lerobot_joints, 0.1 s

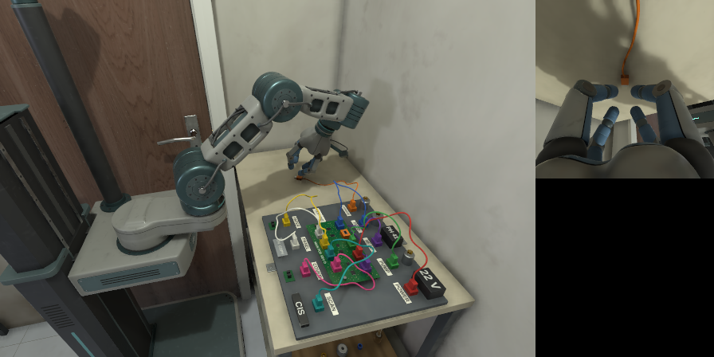R joints 5 -14 45 73 -72 70 -113, 545 191 57, -38 28 -88, -92 -21 33, 36, tips 0 -28 158, 27 0 158, 0 27 158, -28 0 157. Torso joints 541. Base. Camera 295 -598 562, 14 82 -56, 98 -20 -5
{"j1.pos": 5.4, "j2.pos": -14.0, "j3.pos": 44.6, "j4.pos": 72.9, "j5.pos": -71.9, "j6.pos": 69.7, "j7.pos": -113.4, "grip.pos": 23, "thumb_x.pos": 0.0, "thumb_y.pos": -27.8, "thumb_z.pos": 157.8, "index_x.pos": 27.1, "index_y.pos": 0.0, "index_z.pos": 157.8, "middle_x.pos": 0.0, "middle_y.pos": 27.5, "middle_z.pos": 157.9, "ring_x.pos": -27.7, "ring_y.pos": 0.0, "ring_z.pos": 157.5, "t1.pos": 541.2, "forward.pos": 0.0, "left.pos": 0.0, "turn_left.pos": 0.0}

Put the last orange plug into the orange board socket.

{"j1.pos": 4.9, "j2.pos": -12.8, "j3.pos": 46.4, "j4.pos": 72.3, "j5.pos": -73.0, "j6.pos": 69.0, "j7.pos": -113.4, "grip.pos": 23, "thumb_x.pos": 0.0, "thumb_y.pos": -27.9, "thumb_z.pos": 157.7, "index_x.pos": 27.2, "index_y.pos": 0.0, "index_z.pos": 157.8, "middle_x.pos": 0.0, "middle_y.pos": 27.5, "middle_z.pos": 157.8, "ring_x.pos": -27.8, "ring_y.pos": 0.0, "ring_z.pos": 157.4, "t1.pos": 541.1, "forward.pos": 0.0, "left.pos": 0.0, "turn_left.pos": 0.0}
